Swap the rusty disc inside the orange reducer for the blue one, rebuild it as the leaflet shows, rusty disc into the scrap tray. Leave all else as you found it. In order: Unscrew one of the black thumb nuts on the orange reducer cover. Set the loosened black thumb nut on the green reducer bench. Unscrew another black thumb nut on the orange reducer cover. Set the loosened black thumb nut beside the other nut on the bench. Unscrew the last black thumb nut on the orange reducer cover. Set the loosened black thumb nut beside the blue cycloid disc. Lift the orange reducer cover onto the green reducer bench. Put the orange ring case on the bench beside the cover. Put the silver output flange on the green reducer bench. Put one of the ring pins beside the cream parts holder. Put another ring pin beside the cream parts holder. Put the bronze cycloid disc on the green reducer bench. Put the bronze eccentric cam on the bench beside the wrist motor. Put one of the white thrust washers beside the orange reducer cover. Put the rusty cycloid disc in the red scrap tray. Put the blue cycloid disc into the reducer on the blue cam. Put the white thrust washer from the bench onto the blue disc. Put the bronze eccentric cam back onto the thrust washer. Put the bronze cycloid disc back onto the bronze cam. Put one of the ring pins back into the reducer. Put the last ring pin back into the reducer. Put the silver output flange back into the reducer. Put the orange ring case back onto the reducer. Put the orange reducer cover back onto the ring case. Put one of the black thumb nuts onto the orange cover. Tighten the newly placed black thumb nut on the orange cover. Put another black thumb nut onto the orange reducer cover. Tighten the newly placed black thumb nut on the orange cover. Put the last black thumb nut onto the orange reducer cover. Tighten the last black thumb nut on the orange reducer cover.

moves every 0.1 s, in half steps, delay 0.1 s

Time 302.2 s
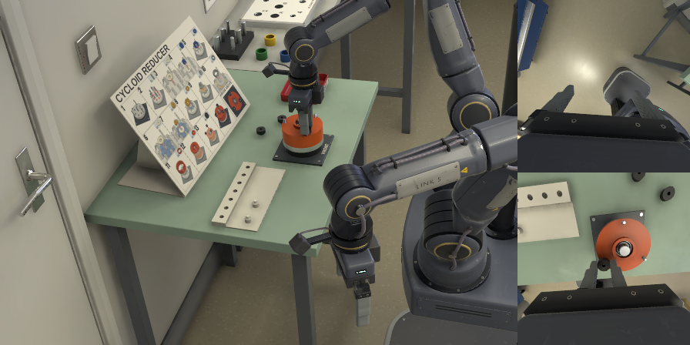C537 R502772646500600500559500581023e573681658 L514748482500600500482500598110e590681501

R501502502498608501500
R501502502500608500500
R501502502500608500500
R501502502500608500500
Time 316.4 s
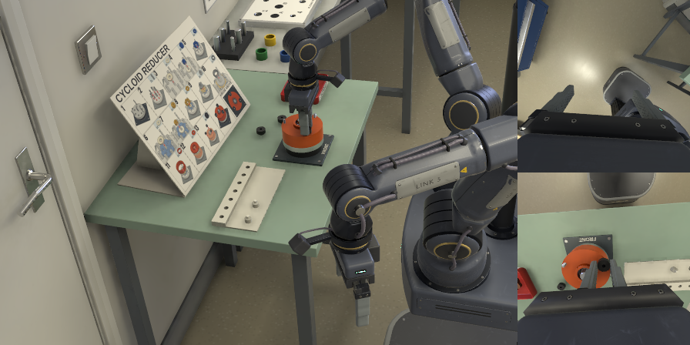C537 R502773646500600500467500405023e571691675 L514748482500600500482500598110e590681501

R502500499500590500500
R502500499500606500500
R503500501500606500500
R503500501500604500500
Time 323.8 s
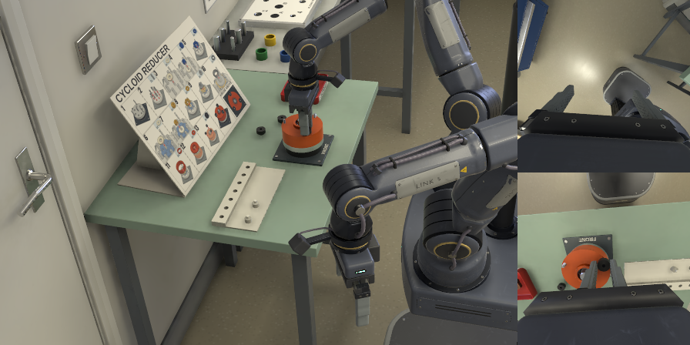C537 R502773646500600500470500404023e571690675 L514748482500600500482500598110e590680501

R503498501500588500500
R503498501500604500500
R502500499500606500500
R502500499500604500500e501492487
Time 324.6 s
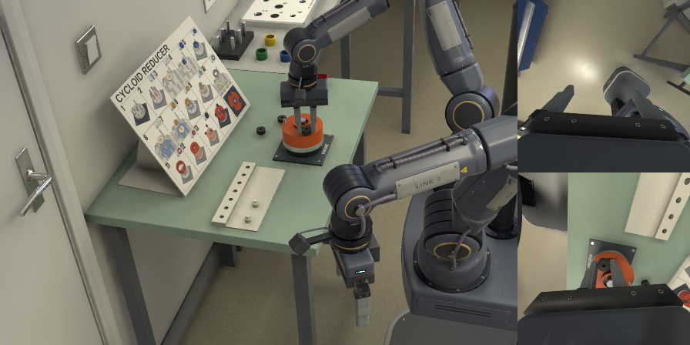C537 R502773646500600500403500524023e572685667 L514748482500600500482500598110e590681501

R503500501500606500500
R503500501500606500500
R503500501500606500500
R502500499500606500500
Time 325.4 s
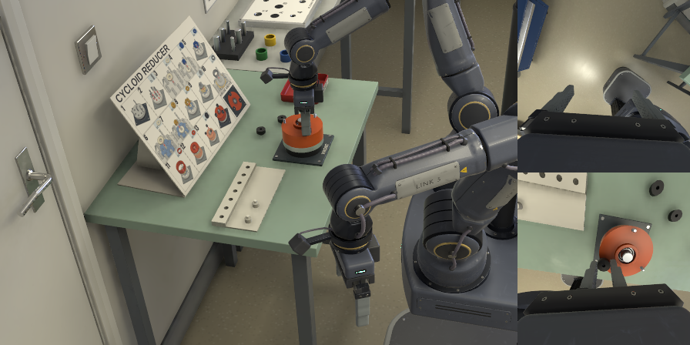C537 R502773646500600500534500594023e572681659 L514748482500600500482500598110e590681501

R503500501500604500500
R503500501498608501500
R503500501498608501500
R503500501500608500500
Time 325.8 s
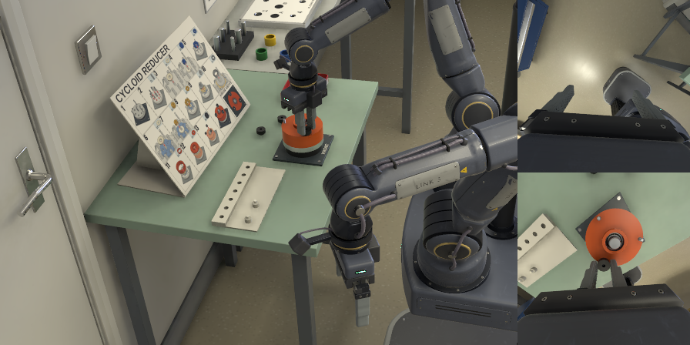C537 R502773646500600500591500541023e572680656 L514748482500600500482500598110e590681501

R503500501500606500500e498498490
R503500501500608500500
R503500501500606500500
R503500501500606500500
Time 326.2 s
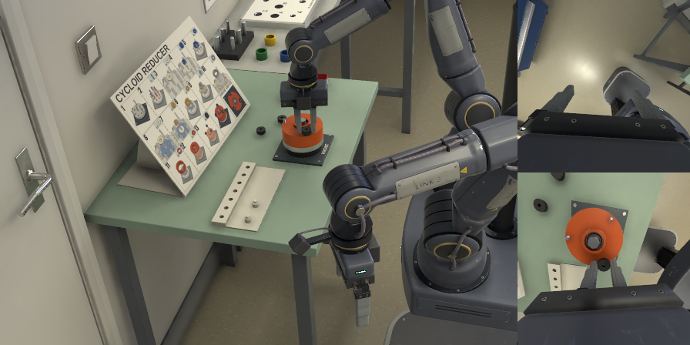C537 R502773646500600500596500473023e572679653 L514748482500600500482500598110e590681501

R503500501500606500500
R503500501500606500500
R503500501500600500500
R503500501500562500500
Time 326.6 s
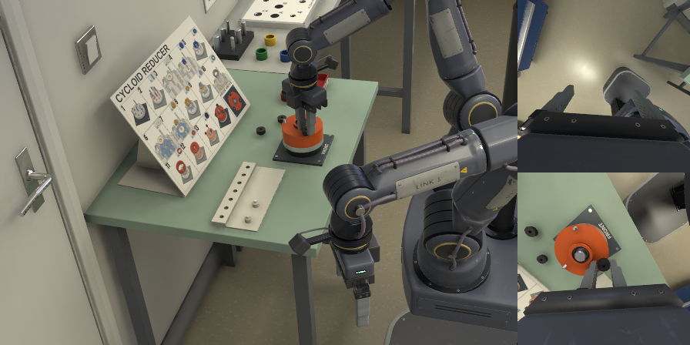C537 R502773646500600500545500411023e572678648 L514748482500600500482500598110e590681501

R503500501500522500500
hold
hold
R503500501500498500510
R503500501500498500508
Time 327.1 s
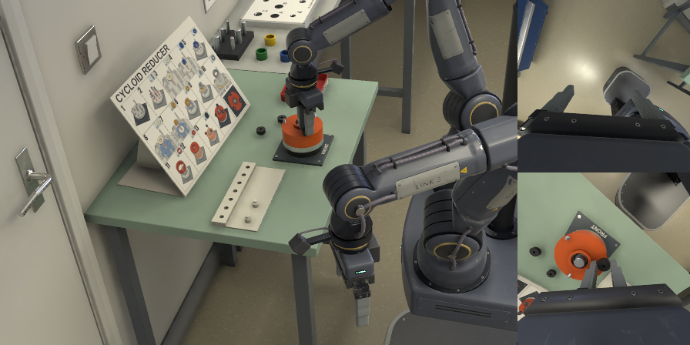C537 R502773646500600500541500409023e572678648 L514748482500600500482500598110e590681501

hold
hold
hold
R500498500
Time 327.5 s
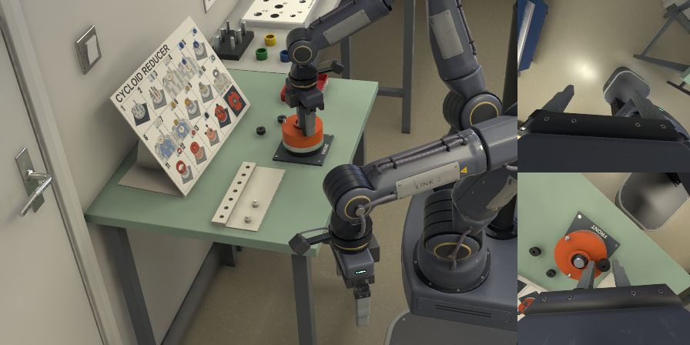C537 R502773647500600500541500409031e572678648 L514748482500600500482500598110e590681501

R500498500500494500500
R502498499500456500500
R502500499500416500500
R502500499500396500500
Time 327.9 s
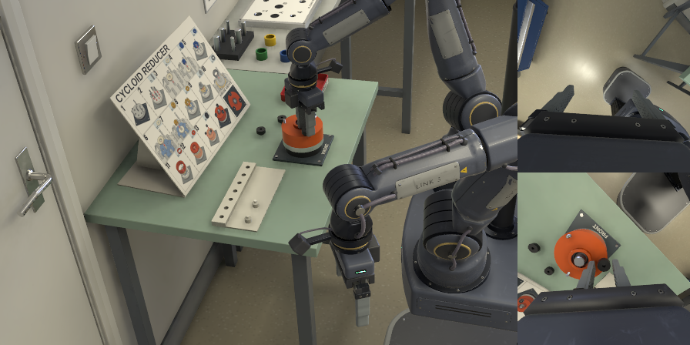C537 R502773646500600500568500427031e572678649 L514748482500600500482500598110e590681501

R503498501500396500500
R503498501500394500500
R503500501500396500500
R502500499500394500500
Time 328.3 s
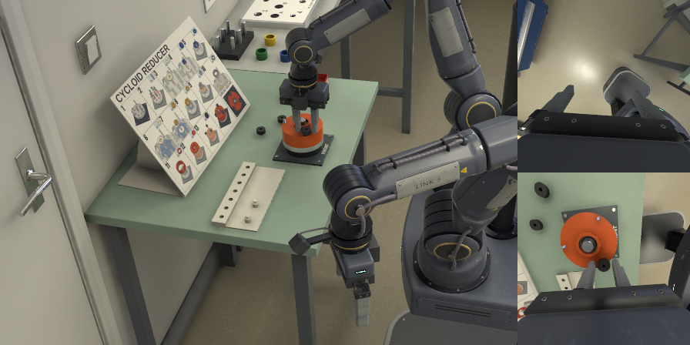C537 R502773646500600500599500486031e572679653 L514748482500600500482500598110e590681501

R500498500500392500500
R500498500500392500500
R503500501500394500500
R503500501500394500500
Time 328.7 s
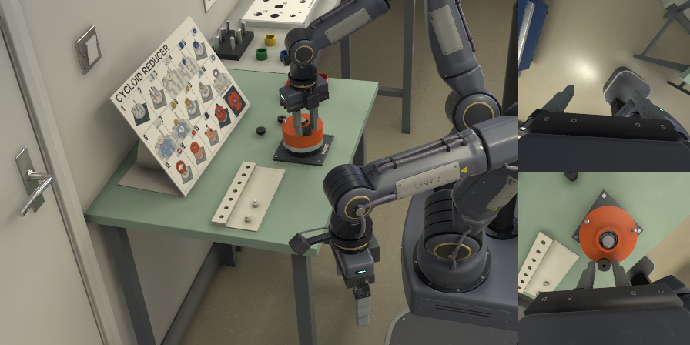C537 R502773646500600500572500569031e572681657 L514748482500600500482500598110e590681501

R503498501500394500500
R502498499500394500500
R502500499500394500500
R503500501500394500500e498510524
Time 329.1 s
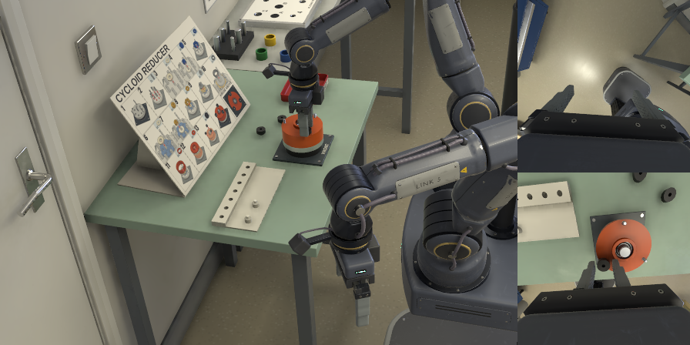C537 R502773646500600500512500599031e572682660 L514748482500600500482500598110e590681501

R503500501500392500500
R503498501500394500500
R502498499500394500500
R500498500500392500500
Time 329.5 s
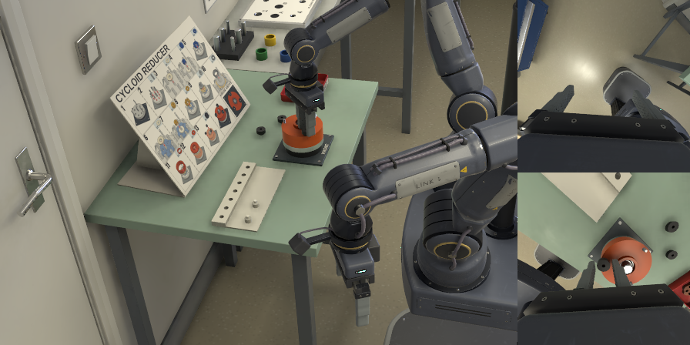C537 R502773646500600500437500578031e572684665 L514748482500600500482500598110e590680501

R500500500501394502500
R502500499501394502500
R503500501500396500500
R503498501500394500500
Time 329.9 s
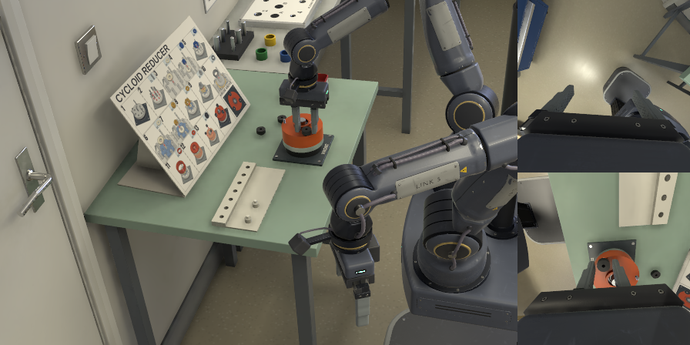C537 R502773646500600500400500509031e572686669 L514748482500600500482500598110e590680501

R503498501500394500500
R502498499500396500500
R500500500501394502500
R502500499501394502500
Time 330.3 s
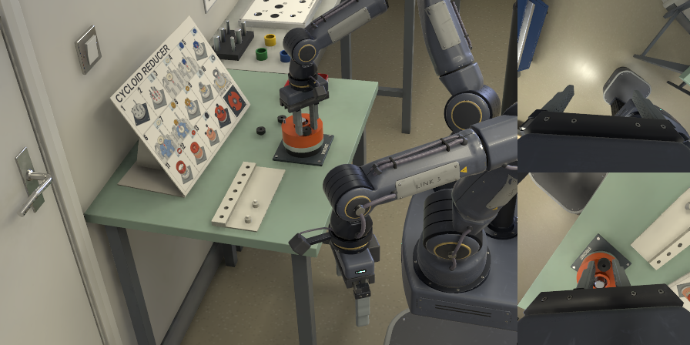C537 R502773646500600500423500436031e572688672 L514748482500600500482500598110e590680501

R502498499500402500500e498518522
R502498499500438500500
R503500501500478500500
hold
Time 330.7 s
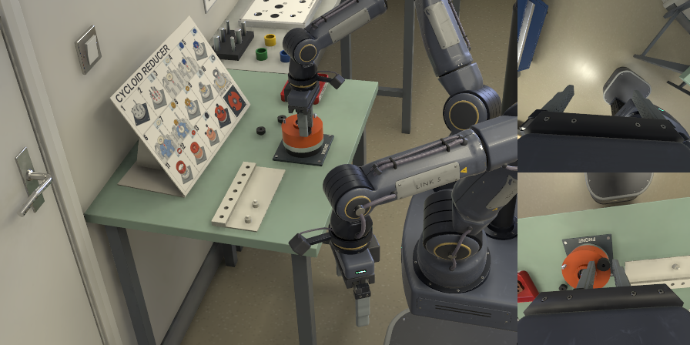C537 R502773646500600500471500404031e571691675 L514748482500600500482500598110e590681501

R502498499500500500480
hold
hold
hold
hold
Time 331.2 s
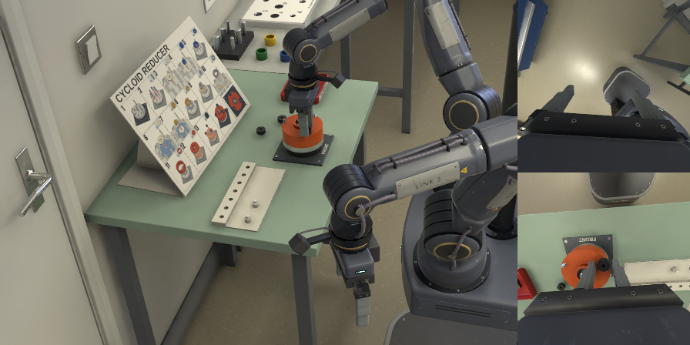C537 R502773646500600500471500404024e571691675 L514748482500600500482500598110e590681501

hold
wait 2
R502500499500546500500
R502500499500592500500
R502500499500610500500
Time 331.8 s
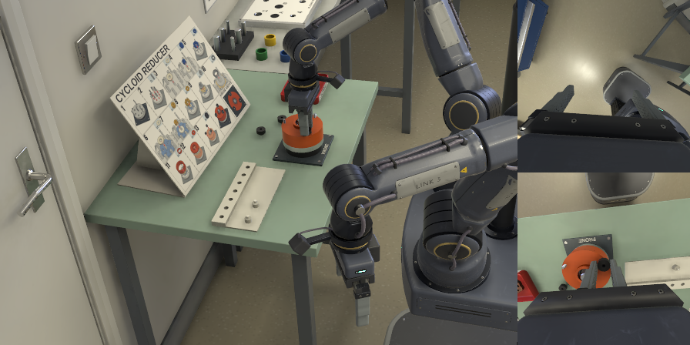C537 R502773646500600500449500414023e571689673 L514748482500600500482500598110e590681501

R503500501500608500500
R503500501500610500500
R503500501500610500500
R502500499500612500500
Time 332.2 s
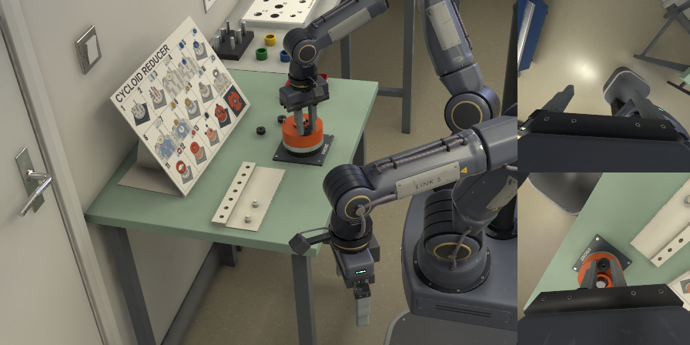C537 R502773646500600500401500488023e572686669 L514748482500600500482500598110e590681501

R502500499500610500500
R502500499500610500500
R503500501500608500500
R503500501498610501500
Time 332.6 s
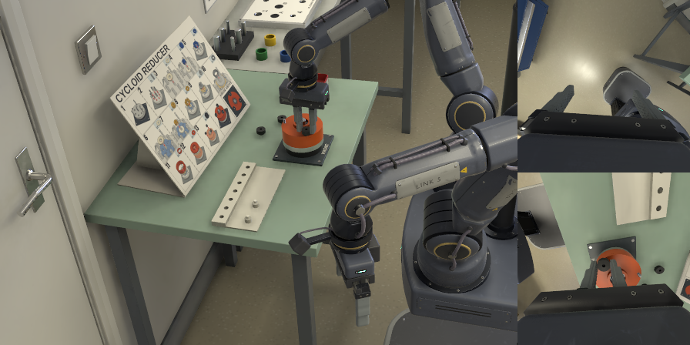C537 R502773646500600500418500557023e572684665 L514748482500600500482500598110e590681501

R503500501500608500500
R503500501500612500500
R503500501500608500500
R503500501500608500500
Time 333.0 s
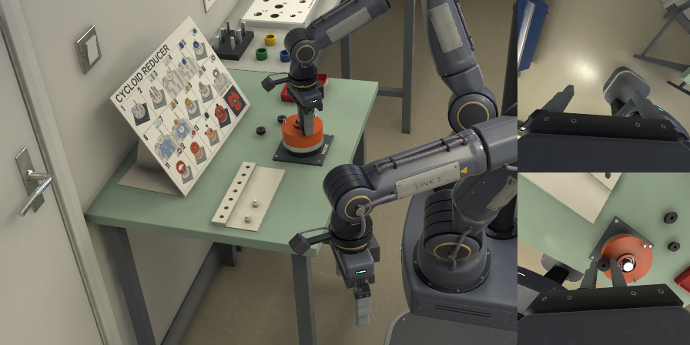C537 R502773646500600500485500599023e572682661 L514748482500600500482500598110e590681501

R503500501500610500500
R503500501500610500500e498496490
R503500501500608500500
R503500501500610500500
